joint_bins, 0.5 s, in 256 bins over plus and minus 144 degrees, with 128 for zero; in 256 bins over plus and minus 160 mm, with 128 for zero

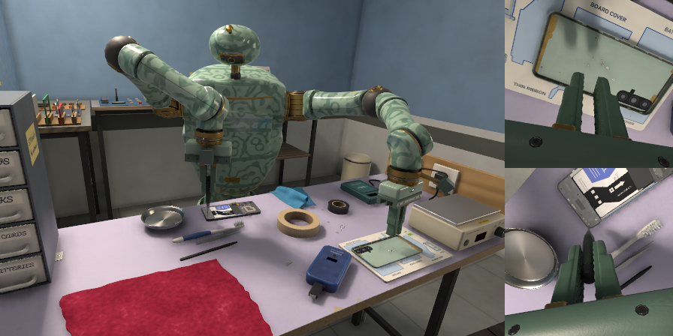R joints 143 15 -125 96 -81 78 48, 550 -74 98, 1 -1 -100, 10 99 -1, 11. L joints 126 40 -122 62 -97 88 23, 683 370 53, 7 2 -100, 53 -85 2, 12. Torso joints 140. Base. Camera 1282 -34 419, -94 9 -34, 8 100 5

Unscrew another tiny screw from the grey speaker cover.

127 129 129 128 126 129 77 0 128 128 128 128 128 128 128 28 127 128 128 128
